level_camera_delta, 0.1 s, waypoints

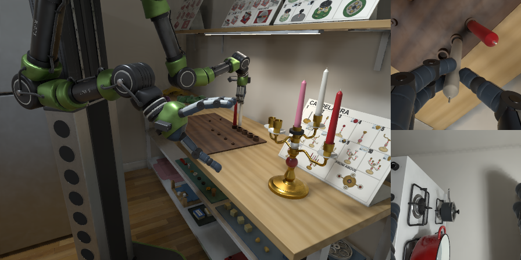R 53 193 472, 90 14 -42, 13 -99 -5, 126, tips 0 -75 146, 12 74 147, -12 74 147. L 260 340 1360, 0 100 0, 45 0 89, 4, tips 0 11 145, 12 -8 146, -12 -13 147. Base. Camera 535, 0 36 93, 100 0 0

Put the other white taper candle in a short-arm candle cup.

R500500500500500500500t500500500i500500500m500500500 L500483462500500499496t500492497i500506498m500510496 B500500500
